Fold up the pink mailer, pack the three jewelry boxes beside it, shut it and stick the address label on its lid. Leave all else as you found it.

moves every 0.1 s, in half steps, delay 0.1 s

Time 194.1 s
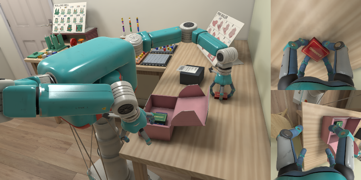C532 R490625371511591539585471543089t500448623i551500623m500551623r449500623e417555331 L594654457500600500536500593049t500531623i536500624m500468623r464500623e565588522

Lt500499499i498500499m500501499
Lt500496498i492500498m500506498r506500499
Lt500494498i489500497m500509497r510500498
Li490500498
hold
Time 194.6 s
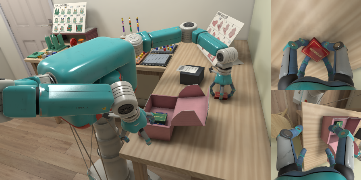C532 R490625371511591539585471543089t500448623i551500623m500551623r449500623e417555331 L594654457500600500536500593046t500529623i534500623m500470623r465500623e565588522

hold
hold
hold
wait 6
L498488501
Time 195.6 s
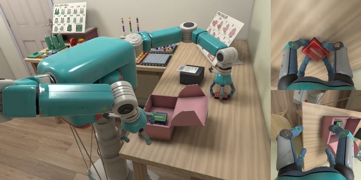C532 R490625371511591539585471543089t500448623i551500623m500551623r449500623e417555331 L594654457500600500536500593045t500529623i534500623m500470623r465500623e565588522

L499476502
L500454500
L500434500
L498418501
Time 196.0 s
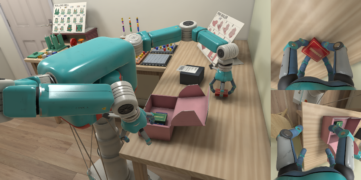C532 R490625371511591539585471543089t500448623i551500623m500551623r449500623e417555331 L594647457500600500536500593045t500529623i534500623m500470623r465500623e565587522

L498416501
L499444502
L500478500
hold
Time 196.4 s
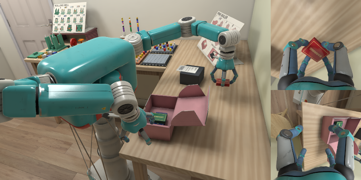C532 R490625371511591539585471543089t500448623i551500623m500551623r449500623e417555331 L594634457499600500536500593045t500529623i534500623m500470623r465500623e564581522

hold
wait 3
L499500502
hold
hold
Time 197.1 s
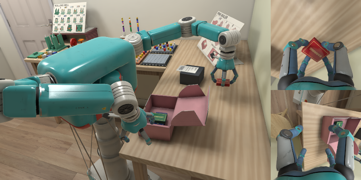C532 R490625371511591539585471543089t500448623i551500623m500551623r449500623e417555331 L594634457499600500536500593045t500529623i534500623m500470623r465500623e564581522

hold
L487450496498514499500
L472406489498528499500
L450396478501534498500e495460488
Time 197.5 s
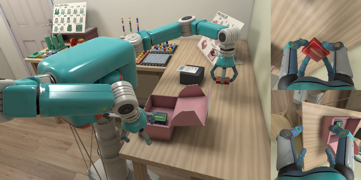C532 R491625371511591539585471543089t500448623i551500623m500551623r449500623e417555331 L593627456500600499542501591045t500529623i534500623m500470623r465500623e564580522

L430412468502534499500e495460482
L416428462500534500500
L408444459499534502500
L401458455499532502500
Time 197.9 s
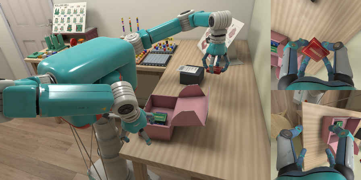C532 R490625371511591539585471543089t500448623i551500623m500551623r449500623e417555331 L578610449500600500564500577045t500529623i534500623m500470623r465500623e563572519

L397468454500532500500
L396478451500534500500
L395486453500534500500e500486446
L395496453500534500500e498488439
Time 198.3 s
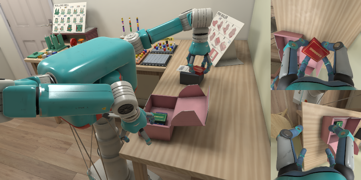C532 R490625371511591539585471543089t500448623i551500623m500551623r449500623e417555331 L553604437500600500583500556045t500529623i534500623m500470623r465500623e563568506

L393504453499534502500e496494430
L396514451499534502500e492498422
L399522454500534500500
L401536455500534500500
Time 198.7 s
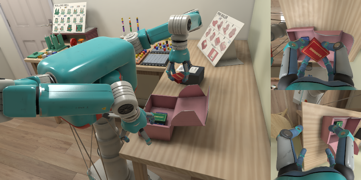C532 R490625371511591539585471543089t500448623i551500623m500551623r449500623e417555331 L533607428500600500593500536045t500529623i534500623m500470623r465500623e562567495

L406548459499534502500
L419566465499532502500
L433578471500532500500
L457572483500522500500
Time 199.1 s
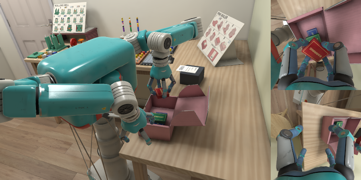C532 R490625371511591539585471543089t500448623i551500623m500551623r449500623e417555331 L514619419500600500599500512046t500529623i534500623m500470623r465500623e559572477

L480560492498512501500
L494554500t500494498i492500499m499508498
L499554502m499508498
L499554502i492500498m499508498e504526501
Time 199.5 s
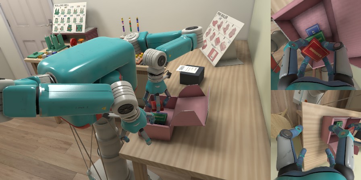C532 R490625371511591539585471543089t500448623i551500623m500551623r449500623e417555331 L510635417500600500600500504045t500529623i534500623m500470623r465500623e558582471

L498552501m499508498
L498538501i491500498m499508498
L499524502m499508497
L500512500m499508497
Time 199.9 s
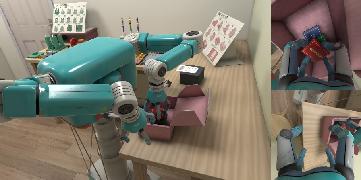C532 R490625371511591539585471543089t500448623i551500623m500551623r449500623e417555331 L510643417500600500600500504045t500529623i534500623m500470623r465500623e559586471

L498506499i492500498m499508497
L498504501m499508498
L499502502m499508498
Lm499508498
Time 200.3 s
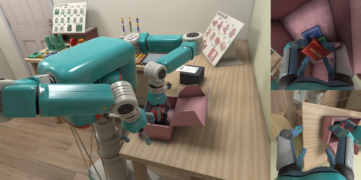C532 R490625371511591539585471543089t500448623i551500623m500551623r449500623e417555331 L510646417500600500600500504045t500529623i534500623m500470623r465500623e559588471

Lm499508498
Lm499508498
Lm499508498
R502502507 Lt500496499i494500499m499506499r506500499
R519522533500504500500 Lt500499500i498500500m500502500r502500500
R536544559500508500500 Lt500501500i501500500m500499500r499500500
